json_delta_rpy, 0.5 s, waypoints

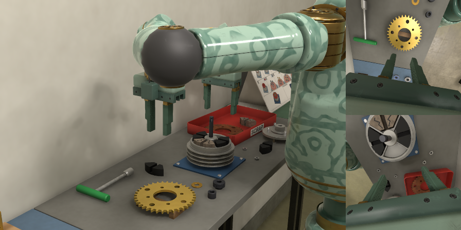R 402 -75 993, 0 0 -100, 100 -4 0, 80. L 359 305 1052, 0 0 -100, -100 1 0, 34. Base. Camera -196 1081 1402, 53 -79 -32, -83 -56 0

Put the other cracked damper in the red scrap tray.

{"right": {"position": {"x": -13.9, "y": 125.0, "z": 0.1}, "rotation": {"roll": 0.2, "pitch": 0.0, "yaw": 2.4}}, "left": {"position": {"x": 0.0, "y": 0.0, "z": -0.1}}}
